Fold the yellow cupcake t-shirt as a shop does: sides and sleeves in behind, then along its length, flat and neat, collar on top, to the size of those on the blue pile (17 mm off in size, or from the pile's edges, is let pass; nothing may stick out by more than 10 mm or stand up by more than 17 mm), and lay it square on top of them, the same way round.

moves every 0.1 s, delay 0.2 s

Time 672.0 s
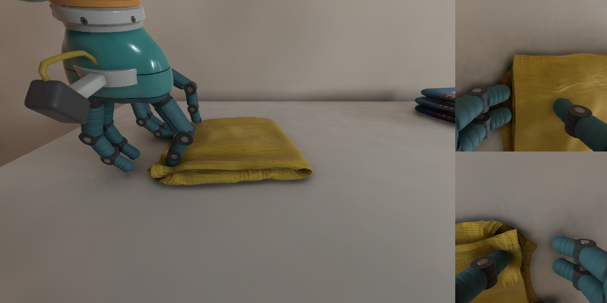C529 R473531301494596526400493500040t500471646i512528647m488528647e542439299 L478530331550587505587450500039t500529646i512473647m488474646e389472285 E500529

R501501498t500499500 Lm500492502
Li500498500
R501500499
R500500498 Lm500491502
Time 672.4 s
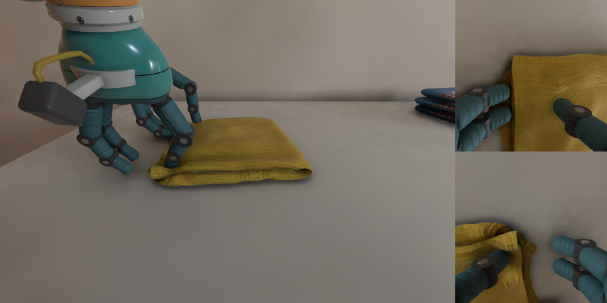C529 R474531300494596526400493500040t500471646i512528647m488528647e542439299 L478530331550587505587450500039t500529646i512472647m488474647e389472285 E500529

R500500498t500499500 Li500498500
R500500498 Lm500491501
R501500499t500499499
Lm500490501
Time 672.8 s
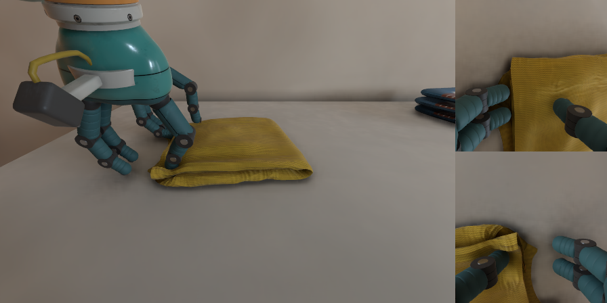C529 R474531300494596526400493500040t500471646i512528647m488528647e542439299 L478530331550587505587450500039t500529646i512472647m488474647e389472285 E500529

R500501500
Lm500490502
hold
hold
Lm500490502
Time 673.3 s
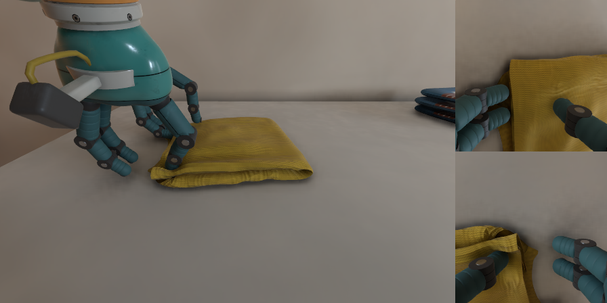C529 R474531299494596526400493501040t500470645i512528647m488528647e542439299 L478530331550587505587450500040t500529646i512471647m488473646e389472285 E500529

Rt500500501
hold
R500499501
R500494501499500500500 Lm500489502
R501490502497500499500 Li500499500
R502487502496499498500
R501487502495499498500
R501487502494500498500 Li500500501
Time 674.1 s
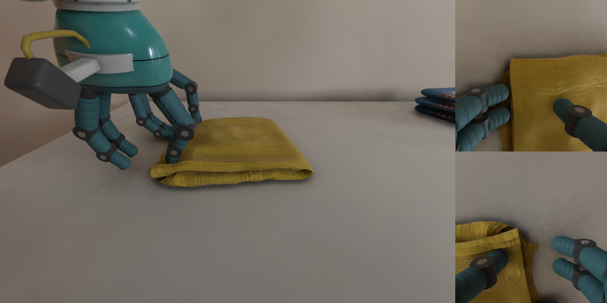C529 R474528299495597523400494501040t500470646i512528647m488528647e543438299 L478530331550587505587450500040t500529646i512471647m488473646e389472285 E500529

R502488501493500498500
R502490500494500498500
R503492501494500498500e502496499 Lm500489503
R502494500495500498500e502499500
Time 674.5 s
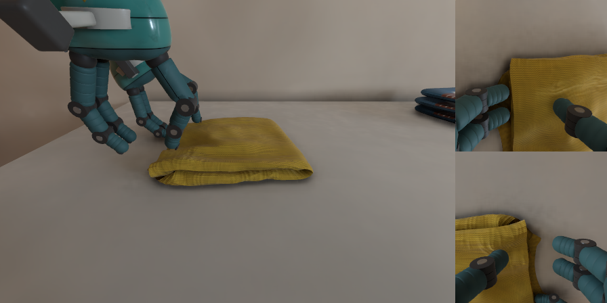C529 R475523300497599514400497500040t500470646i512528647m488528647e546437299 L478530331550587505587450500040t500529646i512472647m488473646e389472285 E500529

R501496500496500499500e502502501
Re501503501 Li500500499m500488502
hold
hold
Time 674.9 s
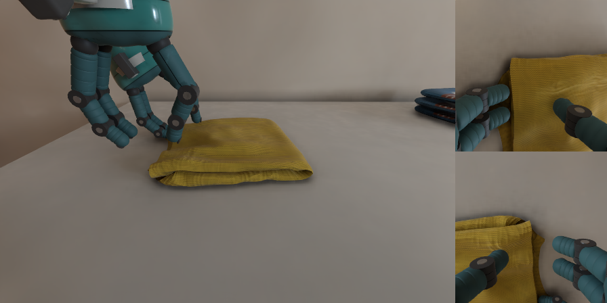C529 R476520299500600508400500500040t500470646i512528647m488528647e547437299 L478530331550587505587450500040t500529646i512472647m488472647e389472285 E500529

R500499501
R501500500500500499500t500506500i500494500m500495500 Lt500498500m500496501
R501500499499500497500 L498501500t500495499i500503500m500502500
R501500499499500495500t500506500i500494500m500495500 L497497500500501499500t500499500i500499500m500501500
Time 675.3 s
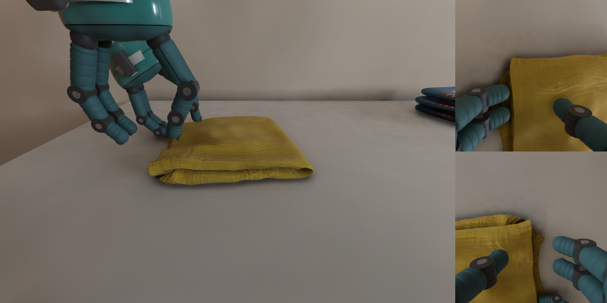C529 R476520299500600508400500500039t500471646i512527647m488527647e547436299 L478530331550587505587450500040t500529646i512472646m488473647e389472285 E500529

R502500498499500494500t500502500i500498500m500499500 L497492500t500499500i500502500
R502500496499500493500t500506498i500495499m500495499 L497490500500500498500t500495500i500504500m500505500
R503501496499500493500t500501500i500499500m500499500 L499492501500500498500t500488500i500511500m500512500
R503501496499500492500t500506499i500495499m500496499 L500496503500500498500t500488500i500511500m500512500
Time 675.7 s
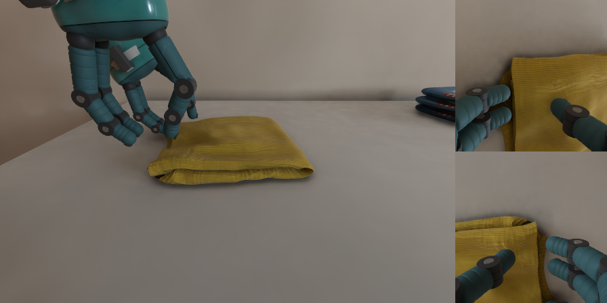C529 R477520298507600506400507500029t500477646i512522647m488523647e544436298 L477528331551586505586449499036t500527646i512473646m488474647e388471284 E500529

R504500496499500491500t500499500i500499500m500499500 L501497506500500497500t500495500i500510500m500506500
R504500495499500491500t500504500i500495500m500496500 L502498508499501496500t500497500i500505500m500504500
R504500494499500490500t500504500i500496500m500491500e484499495 L504499511499501496500t500498499i500500499m500502499
R505501493498500490500t500504500i500495500m500496500e483498494 L505499514500500496500t500494498i500501499m500505498
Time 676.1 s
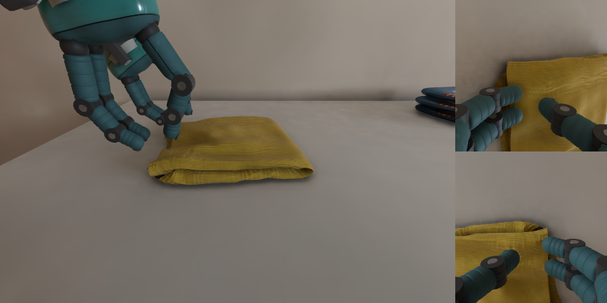C529 R479520297520598505402520500022t500480645i512518646m488520646e539436297 L477525332554584505584446499014t500516646i512485646m488485647e387471283 E500529

R506501492498501490500t500504500i500495500m500495500e484501495 L506499516500500496500t500499500i500499500m500501500
R507502492499501490500t500504500m500496500 L507500516499500496500t500497499i500503500m500502499
R507502491499500489500t500500501i500499500m500499500 L507499517500500496500t500495498i500506499m500504499
R508504491499500489500t500505499i500496499m500496499 L507499516500500496500t500498501i500502501m500503501
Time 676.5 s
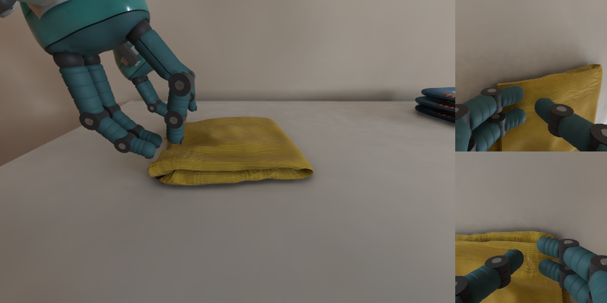C529 R482520293534594502406534500011t500485645i512513647m488514646e532436295 L480525339559581503581441499009t500512645i512485646m488488646e390474285 E500529

R507505491499500490500t500499500i500499500m500500501 L506501513500500496500t500498501i500503501m500503501
R507505492499501490500t500505498i500496499m500496499 L506502510500500497500t500499502i500503501m500503501
R506506494499501490500t500503501i500497501m500497501 L507506508t500496501i500505500m500505500
R505507496499501491500i500496501m500495500 L507509507t500496500i500505500m500505500
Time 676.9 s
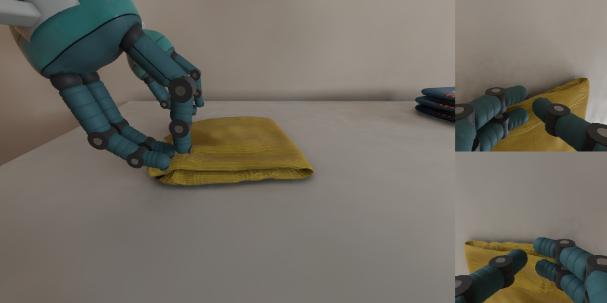C529 R485522289549587501413549500006t500487645i512510646m488511647e526439293 L482525345564577503577436499003t500510645i512489647m488491647e395476288 E500529

R505509497498501492500t500503501i500496500m500496500 L505511504i500505500
R504511498498501492500t500505500i500496500m500495500 L502511502500500500500t500494497i500505498m500504498
R502512498498501493500t500506498i500495498m500496498 L500510501t500488494i500509496m500509496
R501513499499501496500t500511495i500491496m500491496e489512497 L500509501t500483491i500512494m500513494
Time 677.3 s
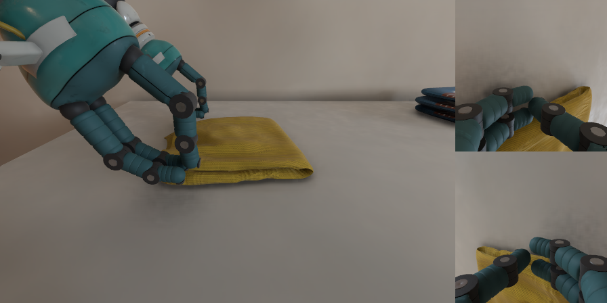C529 R488525288560580498420560500000t500491646i512506647m488507647e520443292 L485529347564577503577436499000t500506645i512494647m488495647e398479290 E500529

R501514500500500498500t500516491i500486493m500487493e494509498 L500509500t500491496i500506497m500507497
R501514500t500512494i500490496m500490496e496508499 L500508500t500498500i500501500m500502500
R500509500t500504498i500496499m500496499 L500505500t500500501i500499500m500501500
Rt500499500i500499500m500500501 Lt500499500
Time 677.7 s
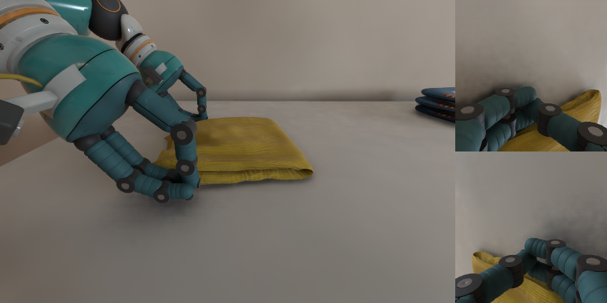C529 R489531287565576496424565500000t500497644i512502645m488502645e516449291 L485533348564577503577436499000t500503644i512496646m488497646e399481290 E500529

Ri500499500 Lt500499499
Rt500501500 Lt500499499
Lm500501499
Lt500498499i500501500
hold
Rt500505498i500496498m500497498
Rt500511495i500491496m500492496
Rt500516492i500487494m500488494
Rt500515492i500488494
Rt500506497i500495498m500495498
Rt500501499i500500499m500499500
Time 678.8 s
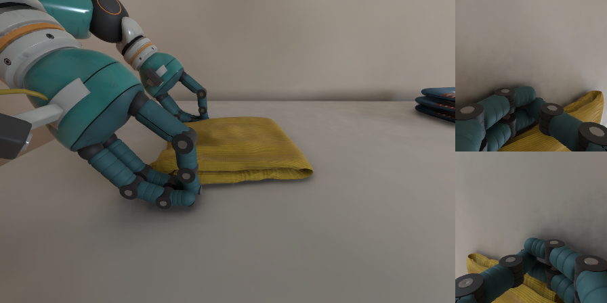C529 R489532287565576497424565500000t500497644i512502646m488502645e516450291 L485533348564577503577436499000t500505645i512496646m488497646e399482290 E500529

Rt500498500i500502500m500501500
Rm500501500
Rt500501500i500499500
Rt500503498i500496499m500497499
Rt500510495i500491496m500492496
Rt500515492i500487494m500488494
Rm500488494
Rt500514493m500489495
hold
Rt500506497i500496498m500495498
Rt500499500i500501500m500501500 Lt500499499
Rt500498500i500502500m500502500
Rm500501500
Lt500498499
Rt500505498i500495499m500496499 L500501499
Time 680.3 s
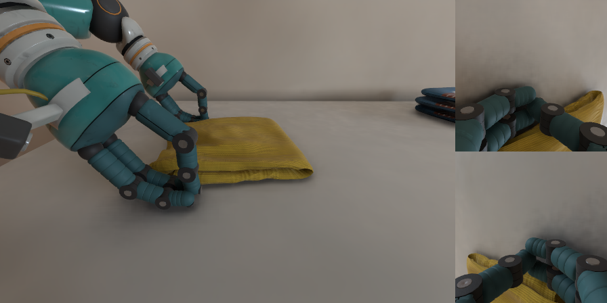C529 R489532287565576497424565500000t500495644i512504646m488504646e516450291 L485533348564577503577436499000t500505645i512496646m488497646e399482290 E500529

R500501501t500511495i500490496m500491496 L500499498
R500502502t500514492i500487494m500488494 L500498497
R500501502t500514493 L500498496
R500500503m500489495 L500499497
R500500503 L500499497t500494498i500504499m500504499
R500500503 L500500497t500488494i500508496m500509496
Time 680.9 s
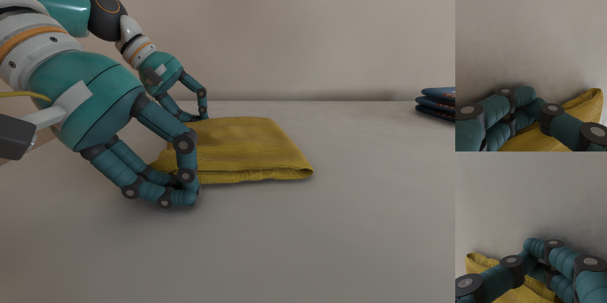C529 R489532288565576497424565500000t500498643i512501646m488502645e516450291 L485533346564577503577436499000t500505645i512496646m488496646e398481289 E500529

R500500503 L500500497t500484492i500512494m500512494
R500500503 L500500497m500512494
R500500503 L500500497
R500500503 L500500496
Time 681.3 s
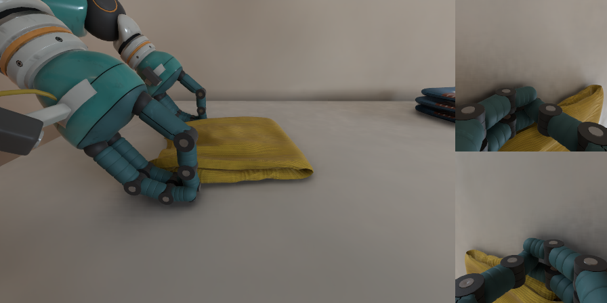C529 R489532289565576497424565500000t500498643i512501646m488502645e516451291 L485533345564577503577436499000t500502644i512497646m488497646e397481289 E500529

R500500503 L500500496
R500500503 L500500497
hold
hold
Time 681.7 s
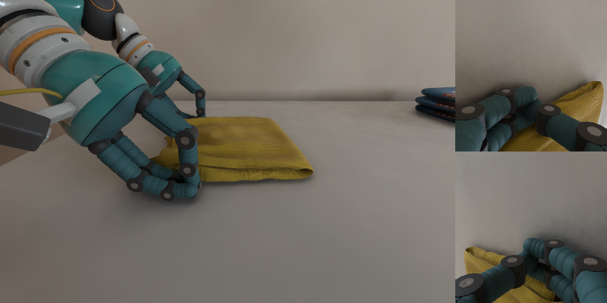C529 R489532291565576497424565500000t500498643i512501646m488502645e516451291 L485533344564577503577436499000t500501644i512497645m488497646e396481288 E500529

hold
hold
hold
R500500499
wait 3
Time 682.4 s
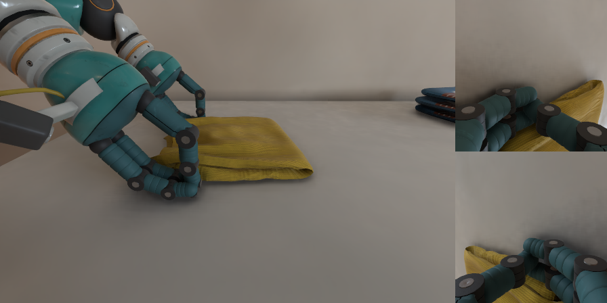C529 R489532291565576497424565500000t500498643i512501646m488502645e516451291 L485533343564577503577436499000t500501644i512497645m488497646e396481288 E500529

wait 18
R499495497500500501500t500510494i500491495m500491495 L499495504t500489494i500509496m500510495
R498490494500501502500t500501498i500500498m500500498 L497490507500499501500t500499498i500500498m500501498
R497487496501500504500t500490501i500510500m500510500 L497487505501498504500t500510501i500491500m500491500
R495487499501499506500t500487502i500513501m500513501 L496486501502499507500t500514502i500489501m500488501
R494486501502498508500 L495485499502499508500i500490502
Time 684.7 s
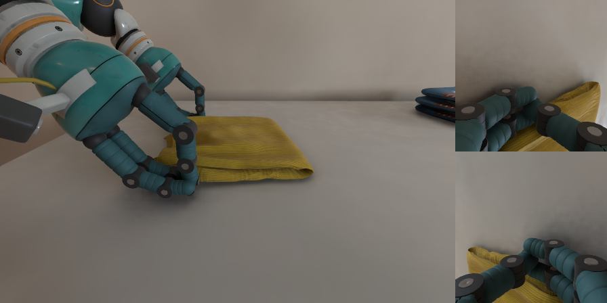C529 R488530289563578496422563501000t500497643i512503645m488503645e518448291 L484530345563577504577437500000t500503644i512496645m488496646e396479289 E500529

R493486501503498509500i500506501m500506501 L494485499502498509500t500506501i500495501m500495501
R492488502503499510500t500490501i500510501m500510501e510482501 L494487498503498510500t500510500i500490500m500490500
R491490503503499510500t500486500i500514500m500514500 L494490498503499510500t500514500i500486500m500486500
R491492504503499510500 L494493497502499510500
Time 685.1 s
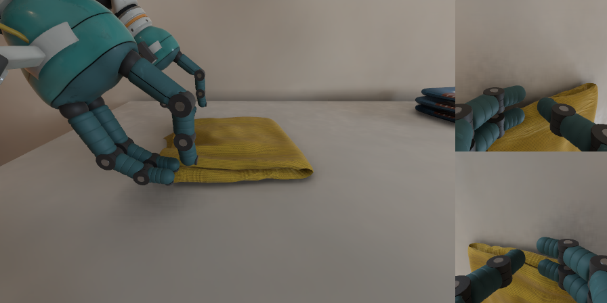C529 R485525290554584500416554500012t500485645i512514646m488514646e521443292 L482524345554584507584445500012t500515646i512486646m488486647e396473290 E500529

R492495504503499511500m500508500 L494496496502499511500
R492495506503499511500t500497500 L494495495503499511500
R493496507503499511500 L494496494503499511500
R493497508504499511500 L495497492503499511500
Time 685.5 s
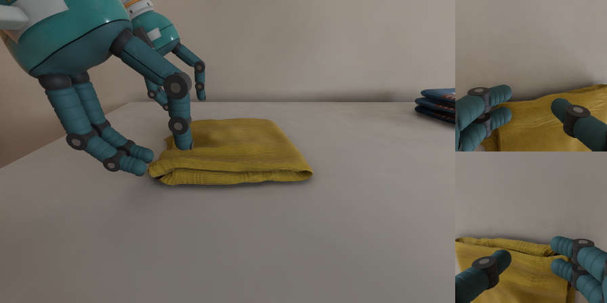C529 R481522291540591505408540501037t500472645i512526647m488527646e526438293 L479522344541591511591459499038t500528646i512473646m488473647e397467291 E500529

R492497509504499510500 L496496492503500511500
R493497509503499509500 L495497491502500510500
R494498509503499509500 L495498491502499509500
R494499509503499509500 L496499491502499509500
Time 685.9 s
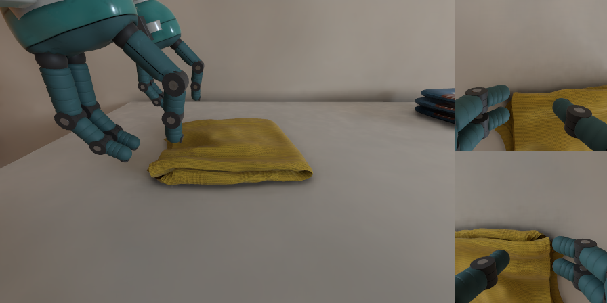C529 R477520295525596511403525501039t500471645i512528646m488528647e532435294 L476520341525595516597475499039t500529646i512472646m488472647e399462292 E500529

R494499509502499508500e510495501 L497500492502499508500
R495500508502499507500e508497501 L498500493502499507500e504492502
R496500507502500505500 L498500493501500506500
R498500504501500503500
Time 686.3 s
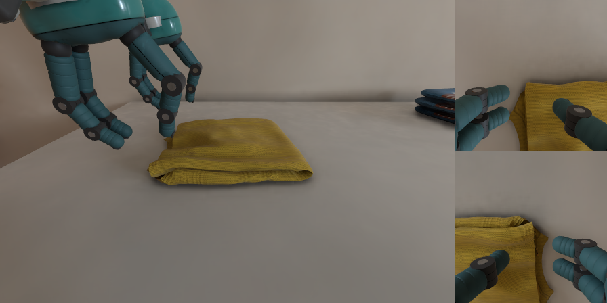C529 R474520299512598515401512501039t500471645i512528646m488528647e536434295 L474520337512597520599488500039t500529646i512472646m488472647e400459293 E500529

L499501498500500501500
hold
hold
R502504499499499500500t500498500i500502500m500502500 L500504501500499500500t500502500i500498500m500498500
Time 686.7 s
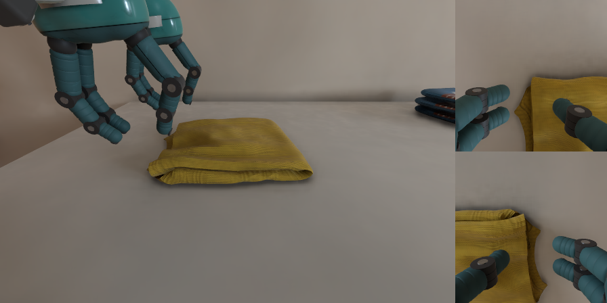C529 R473520301507598517400507500039t500471645i512528646m488528647e538434296 L474520335507598521600493500039t500529646i512472646m488472647e401457293 E500529

R504509499497498500500 L500510502501498501500
R504513499496497500500t500498500i500502500 L500514502501497501500t500502500i500498500
R504515499496497500500 L500515501501496501500
R502516499497498500500 L500516500501497501500
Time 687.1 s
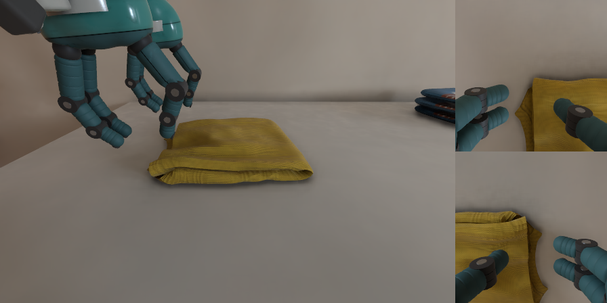C529 R474521300507599515400507499042t500470645i512529647m488529647e539435297 L473522335506597522600494501042t500530646i512471646m488471647e402458294 E500529

R500516500498499500500 L500516500500499501500
R500514500498500500500 L500514500500500501500
R500511500 L500511500500500501500
R500506500 L500506500500500501500
